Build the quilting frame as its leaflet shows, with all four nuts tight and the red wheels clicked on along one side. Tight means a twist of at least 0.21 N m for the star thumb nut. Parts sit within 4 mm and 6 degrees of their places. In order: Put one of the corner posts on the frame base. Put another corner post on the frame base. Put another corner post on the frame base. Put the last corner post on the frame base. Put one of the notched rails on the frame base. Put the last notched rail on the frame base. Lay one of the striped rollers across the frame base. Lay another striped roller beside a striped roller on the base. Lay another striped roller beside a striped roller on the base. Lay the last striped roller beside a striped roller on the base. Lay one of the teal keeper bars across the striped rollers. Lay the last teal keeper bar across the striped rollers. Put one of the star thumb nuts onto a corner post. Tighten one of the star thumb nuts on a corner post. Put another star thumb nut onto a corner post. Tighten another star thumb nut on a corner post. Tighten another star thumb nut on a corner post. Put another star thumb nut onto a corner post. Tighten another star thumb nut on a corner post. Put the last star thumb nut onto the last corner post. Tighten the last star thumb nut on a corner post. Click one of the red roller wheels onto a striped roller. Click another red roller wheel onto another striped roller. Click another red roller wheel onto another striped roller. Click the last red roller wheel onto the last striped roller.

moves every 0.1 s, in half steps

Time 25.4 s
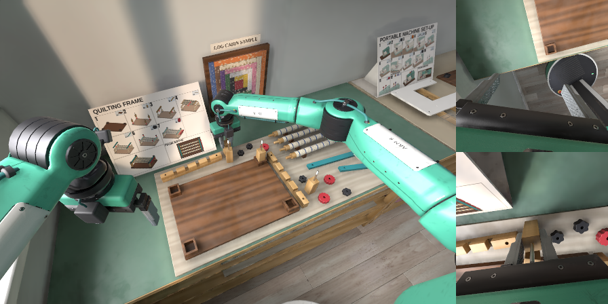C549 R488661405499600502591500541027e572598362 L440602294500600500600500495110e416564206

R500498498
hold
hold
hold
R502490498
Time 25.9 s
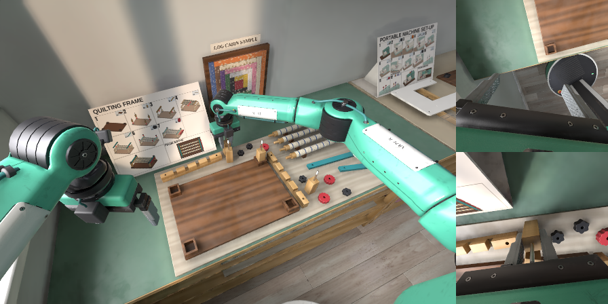C549 R488661404499600501591500542027e571598361 L440602294500600500600500495110e416564206

R502476498
R502450498
R502426496
R500398496
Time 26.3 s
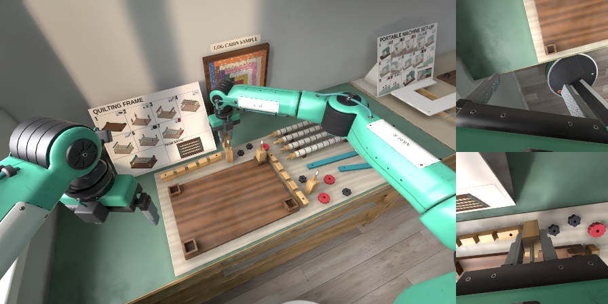C549 R488650404499600501591500542027e572594362 L440602294500600500600500495110e416564206

R498382496
R491388488
R475410471
R452450448500502500500
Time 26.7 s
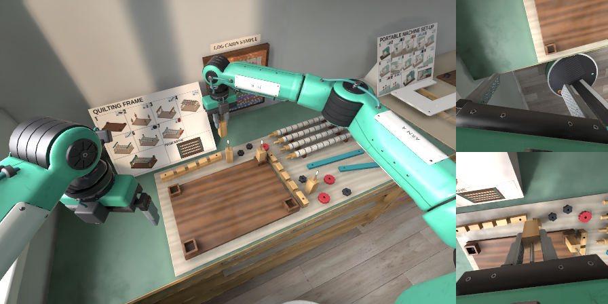C549 R485629400499600501591500541027e570584361 L440602294499600500600501495110e416564206

R433482429
R420510414500502500500
R414522408500502500500
R410528404500502500500
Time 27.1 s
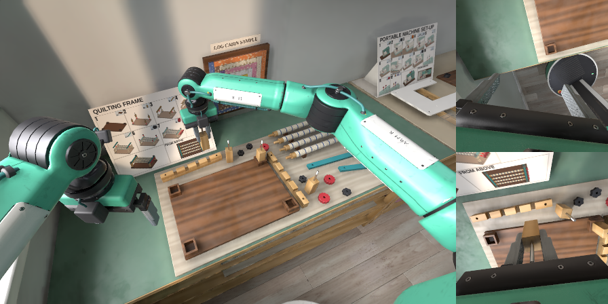C549 R467632383499600501592500540027e558583356 L440602294500600500600500495110e416564206

R410526404500502500500
R410524404
R414528408500502502500
R422536416
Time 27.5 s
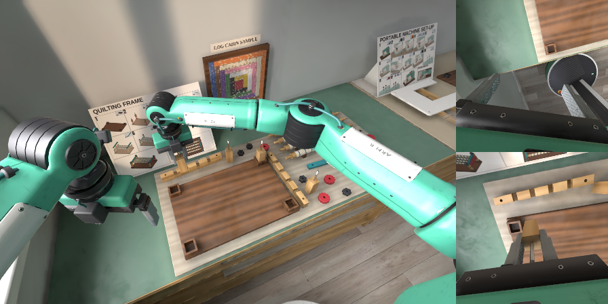C549 R448638363499600501592500538027e542586346 L440602294500600500600500495110e416564206

R435546431500502500500
R456552452
R477554471
R495540488
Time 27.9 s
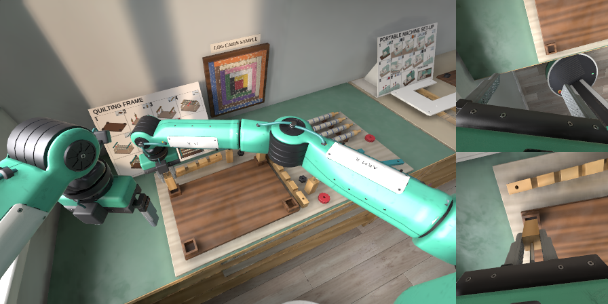C549 R439649355500600501593499538027e531592337 L439602294500600500600500495110e416564206

R502524496
R504508500
hold
hold
R504498500
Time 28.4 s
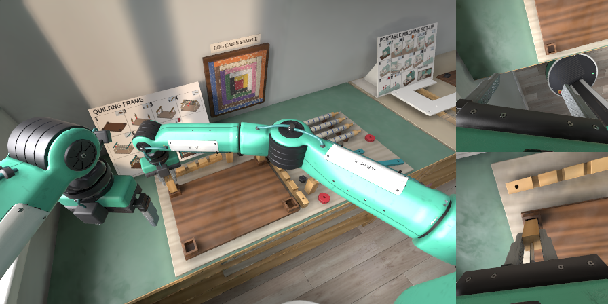C549 R439651355500600501593500538027e531594337 L440602294500600500600500495110e416564206

hold
hold
R506498500
R508498500
hold
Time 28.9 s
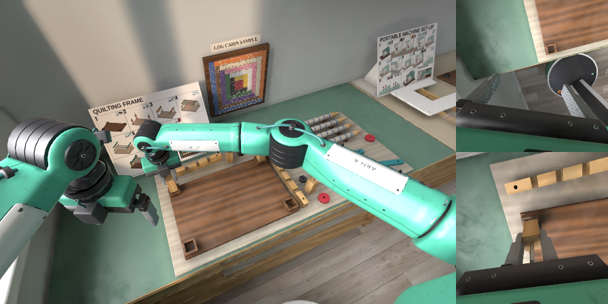C549 R439652355500600502593500538027e531594337 L440602294500600500600500495110e416564206

hold
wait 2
R502498498
R502498498502500500500
R502500498
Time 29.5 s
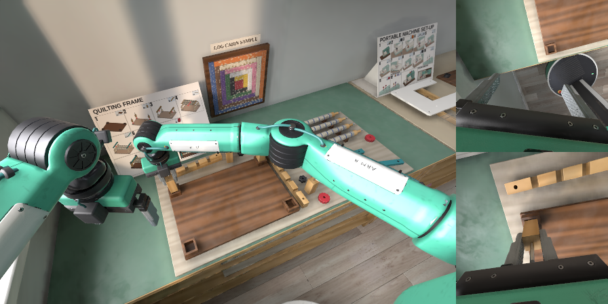C549 R439652355500600502593499538027e531594337 L440602294500600500600500495110e416564206

R502502498
R502506498
R502508500
R502510500
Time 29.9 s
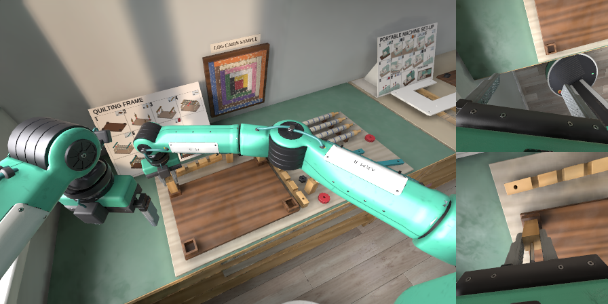C549 R439653355500600502593499538027e531595336 L440602294500600500600500495110e416564206

R502510498
R502508498
R504508498
R502508498
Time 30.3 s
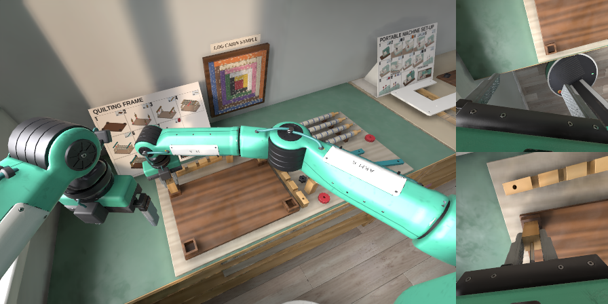C549 R439656355500600502593499538027e531596336 L440602294500600500600500495110e416564206

R502508500
R502508500
R502508498
hold
hold
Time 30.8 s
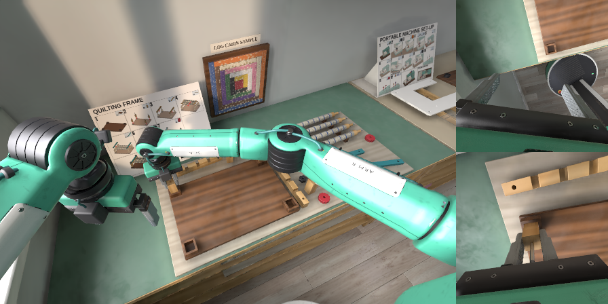C549 R439657355500600502593499538027e530597336 L440602294500600500600500495110e416564206

R502504498
R502506498
hold
R502508498
hold
hold
R502510498
hold
R502512498
R502514498
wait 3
R502516498
R502518498
hold
R502520498
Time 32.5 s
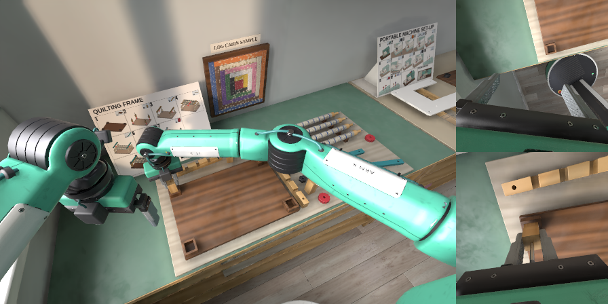C549 R439657355500600502593499538027e530597336 L440602294500600500600501495110e416564206

hold
hold
R502500500
hold
hold
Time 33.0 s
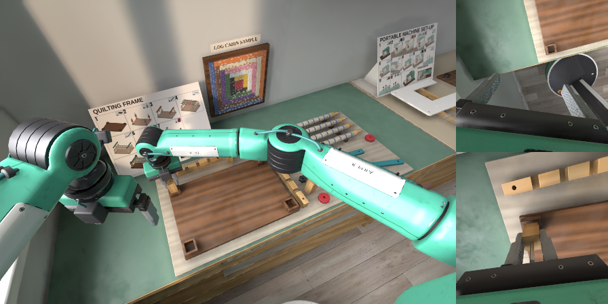C549 R439657355500600502593499538027e530597336 L439602294500600500600500495110e416565206

hold
R504496498500500500500
hold
hold
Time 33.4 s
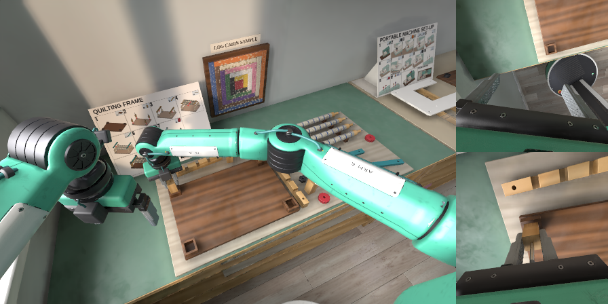C549 R439657355501600502593499538027e530597336 L439602294500600500600500495110e416564206

hold
hold
R504498500500500500515
hold
hold
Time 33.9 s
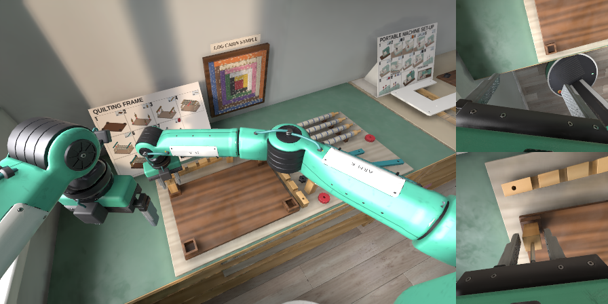C549 R439657355501600502593499538042e530597336 L440602294500600500600500495110e416564206

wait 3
R502502498500500502500
R502498496
R504468498
R506432498502500500500
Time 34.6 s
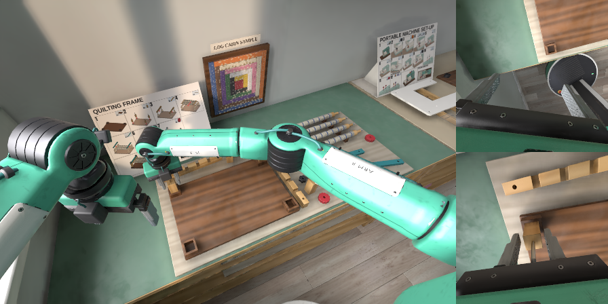C549 R439656355500600502593499538042e531596336 L439602294500600500600500495110e416564206

R508402500
R516394499
R538408500
R566434499498500500504
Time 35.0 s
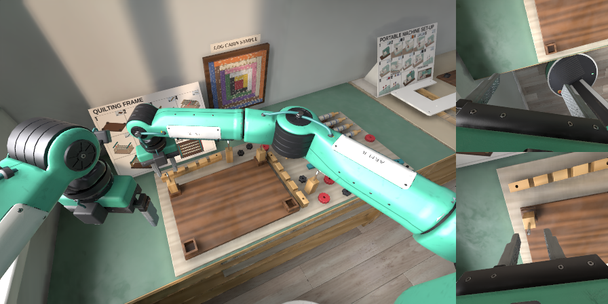C549 R442636354500600503593499538042e535585340 L439602294500600500600500495110e416564206

R598466501
R622490500500498500500
R634502498
R638506499498498500500
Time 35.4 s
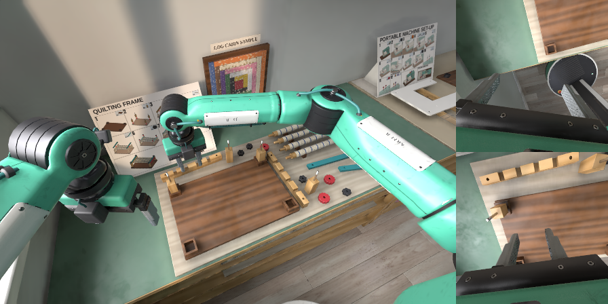C549 R465632354499600503592499539046e558583356 L440602294500600500600500495110e416564206

R638508499
R638510499
R636510496498498500500
R636510496
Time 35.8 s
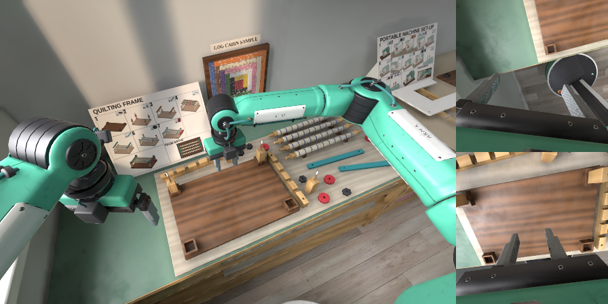C549 R494634353499600502592500540046e586585365 L440602294500600500600500495110e416564206

R636508498
R636508498e630506502
R636510496500498498500e629502492
R636510496
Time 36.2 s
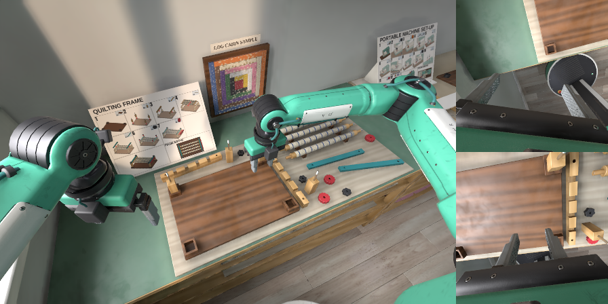C549 R522636353498600502591501540046e614586366 L440602294500600500600500495110e416565206

R636508496498498498500
R636508498
R630512498498498500500
R622514496
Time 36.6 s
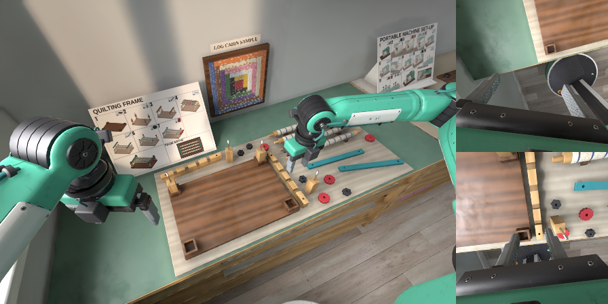C549 R550638353498600501591501542046e643589358 L440602294500600500600500495110e416565206

R596520497
R568524497
R536522498e531500479
R514516499
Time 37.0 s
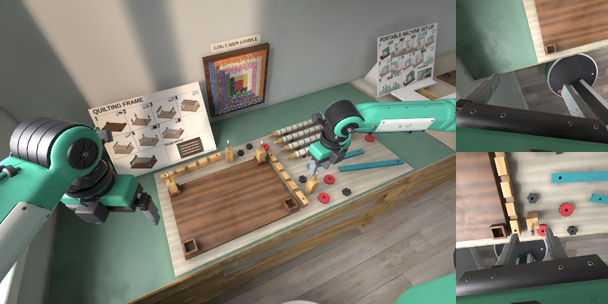C549 R565643352498600501591502542046e658591349 L440602294499600500600501495110e416565206

R502508498
hold
hold
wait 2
R498498498
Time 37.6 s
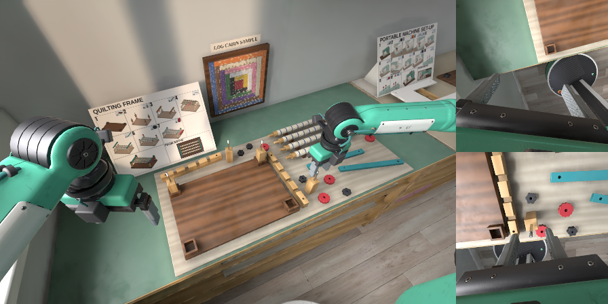C549 R566644352498600501591501542046e659591349 L440602294499600500600501495110e416565206

R496498496
R494498496
hold
hold
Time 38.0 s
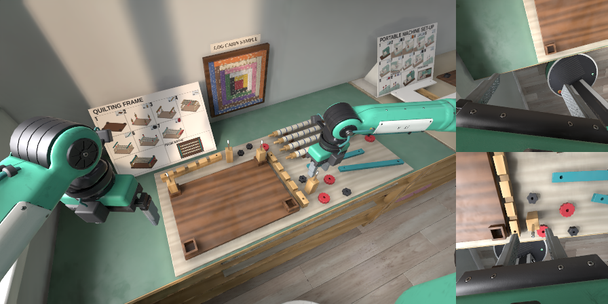C549 R565644352498600501591501542046e658591350 L440602294499600500600501495110e416565206

hold
R502510498
R502526498500500498500
R502548498
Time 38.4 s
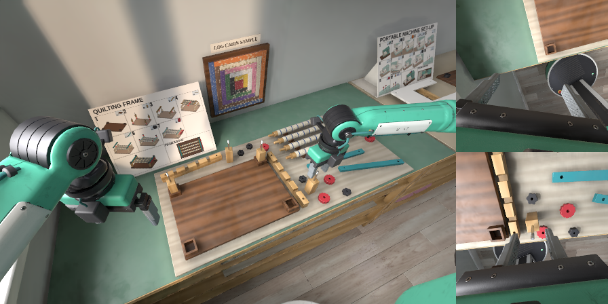C549 R565647352499600501591501542046e658592350 L440602294499600500600501495110e416565206

R502562498
R502564498
R502554498
R500536498
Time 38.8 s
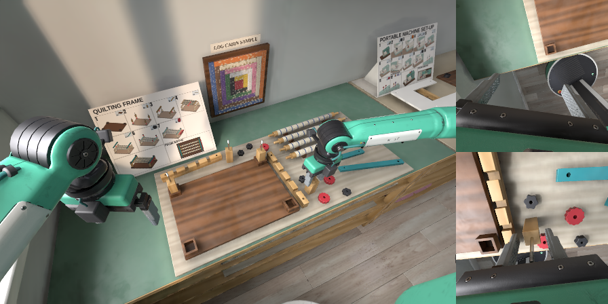C549 R565660352499600501591500542046e657595350 L440602294499600500600501495110e416565206

R500518498
R500506498
hold
hold
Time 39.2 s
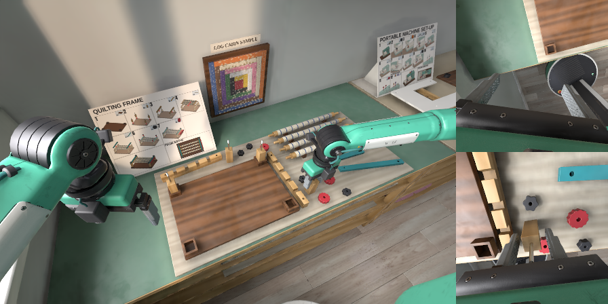C549 R565663352499600501591500542046e657595350 L440602294499600500600501495110e416565206

R500496496500502500460
R500496496500502500460
R500498498500500500460
R500498498500500500472
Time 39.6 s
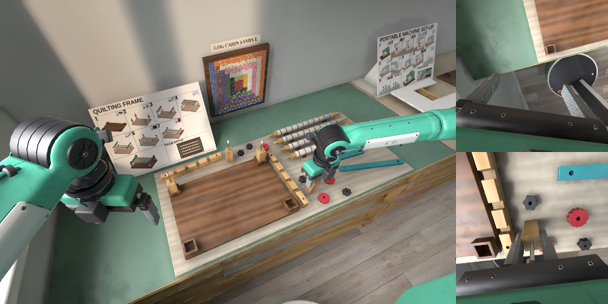C549 R565663352499600500591500541027e657595350 L440602294499600500600501495110e416565206

hold
hold
R500492498
R500482498
R498462496
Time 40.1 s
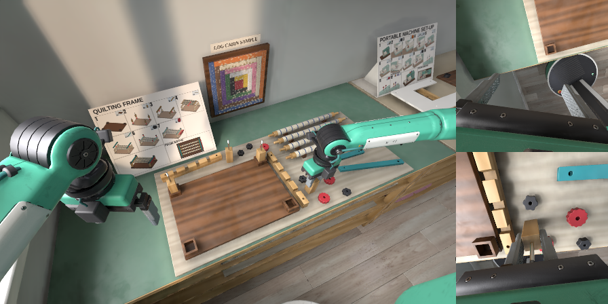C549 R565661352499600500591500541027e657595350 L440602294499600500600501495110e416565206

R492446492
R479434481
R459434468e455482528
R438446451500502498500e426480541 Le500500502
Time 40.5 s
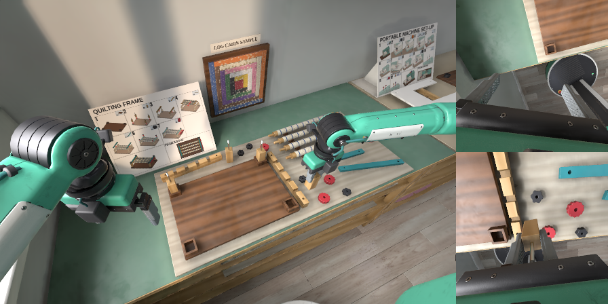C549 R561649349499600501591500541027e653592352 L440602294499600500600501495110e416564206

R425464440500504498500
R427488442500504498500
R438508451500504500500
R460528466
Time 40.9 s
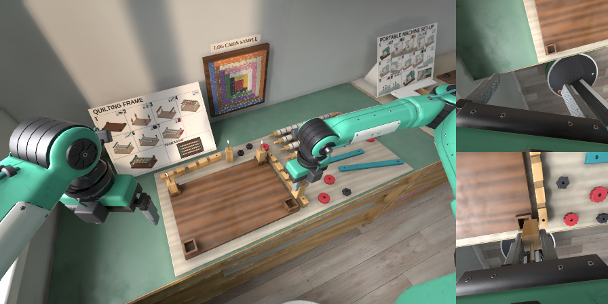C549 R546646338501600501592499538027e635591361 L440602294500600500600500495110e416564206

R479538481
R492532492
R498520496
R500508498
